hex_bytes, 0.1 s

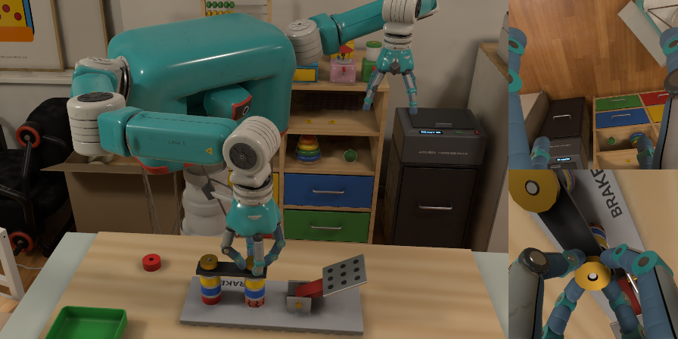R -9 577 705, 0 100 1, 98 0 19, 22, tips 0 -18 122, 17 0 123, 0 18 123, -18 0 122. L 311 502 1196, 0 100 0, -86 0 -52, 126, tips 0 73 123, 73 0 123, 0 -73 123, -73 0 123. Camera 684, -1 50 87, 100 2 0

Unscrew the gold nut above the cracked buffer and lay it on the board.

800800800802815560F08800800800800800800800800800800800800800800800800800800000800800800800800800800800800800800800
